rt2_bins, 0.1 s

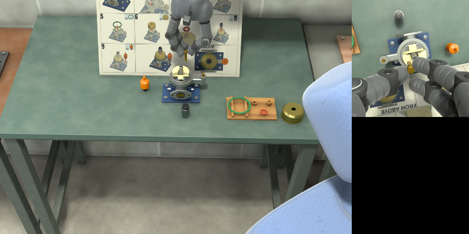R 766 64 181, -1 10 -99, 53 84 8, 1, tips 0 -13 176, 15 12 178, -15 9 177. Base. Camera -232 378 1070, 64 -18 -75, -28 -96 -1

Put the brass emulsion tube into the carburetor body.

0 129 129 125 128 128 128 255 128 128 129 128 127 127 128 128 128 128 128 128
